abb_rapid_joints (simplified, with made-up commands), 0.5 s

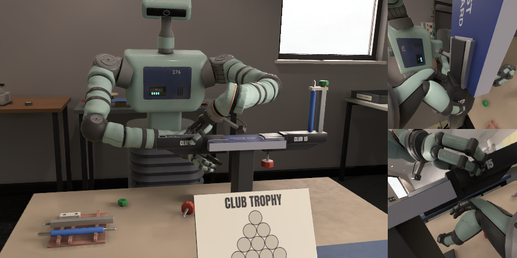R joints 63 21 -85 102 125 93 -37, 497 101 138, 55 78 -31, 83 -55 9, 49, tips 13 8 105, 18 70 106, 4 70 106. L joints 84 36 -65 67 -83 113 -5, 495 19 220, 0 -66 -75, 100 -1 0, 34, tips 12 -13 105, 17 -59 105, 3 -60 105. Torso joints 218. Base. Camera 1562 -181 498, -96 19 -22, 19 98 2
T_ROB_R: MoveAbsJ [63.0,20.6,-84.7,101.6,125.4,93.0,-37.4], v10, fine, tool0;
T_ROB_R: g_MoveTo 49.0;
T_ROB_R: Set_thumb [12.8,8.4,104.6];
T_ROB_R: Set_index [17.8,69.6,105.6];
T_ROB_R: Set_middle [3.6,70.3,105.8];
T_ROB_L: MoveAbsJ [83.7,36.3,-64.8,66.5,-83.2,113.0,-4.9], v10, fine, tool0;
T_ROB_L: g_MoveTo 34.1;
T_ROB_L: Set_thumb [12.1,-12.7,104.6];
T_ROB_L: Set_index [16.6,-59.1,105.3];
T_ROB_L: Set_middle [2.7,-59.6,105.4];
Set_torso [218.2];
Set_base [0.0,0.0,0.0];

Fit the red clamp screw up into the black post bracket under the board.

T_ROB_R: MoveAbsJ [57.6,7.3,-85.5,86.4,99.1,115.8,-40.0], v150, fine, tool0;
T_ROB_R: g_MoveTo 48.7;
T_ROB_R: Set_thumb [12.9,8.8,104.6];
T_ROB_R: Set_index [17.7,69.6,105.6];
T_ROB_R: Set_middle [3.6,69.8,105.7];
T_ROB_L: MoveAbsJ [83.7,36.6,-64.7,66.8,-83.1,113.1,-5.0], v10, fine, tool0;
T_ROB_L: g_MoveTo 19.2;
T_ROB_L: Set_thumb [14.9,-46.7,93.6];
T_ROB_L: Set_index [17.2,-37.4,98.0];
T_ROB_L: Set_middle [3.6,-47.9,100.9];
Set_base [0.2,-0.1,0.0];
